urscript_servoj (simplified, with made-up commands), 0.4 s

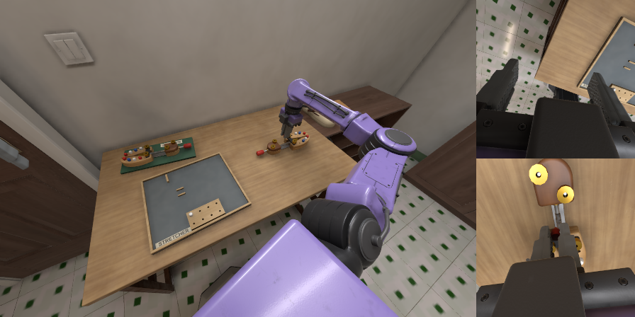R joints 132 91 51 85 -53 -114 -45, 425 -595 99, 0 1 -100, 97 -23 -1, 13. L joints 142 9 18 57 16 -108 43, 600 240 317, 0 0 -100, 0 -100 0, 94. Torso joints 639. Base. Head -39 49. Camera 111 -50 593, 51 -41 -75, -63 -78 0
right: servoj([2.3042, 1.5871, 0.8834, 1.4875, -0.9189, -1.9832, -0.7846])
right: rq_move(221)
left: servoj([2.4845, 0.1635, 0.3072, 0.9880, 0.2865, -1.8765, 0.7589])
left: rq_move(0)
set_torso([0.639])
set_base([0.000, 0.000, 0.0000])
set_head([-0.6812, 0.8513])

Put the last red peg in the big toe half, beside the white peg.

right: servoj([2.1669, 1.3979, 0.8044, 1.0516, -0.8525, -1.7642, -1.1858])
right: rq_move(254)
left: servoj([2.4849, 0.1637, 0.3071, 0.9884, 0.2869, -1.8775, 0.7593])
set_base([0.000, 0.000, 0.0001])
set_head([-0.6802, 0.8513])
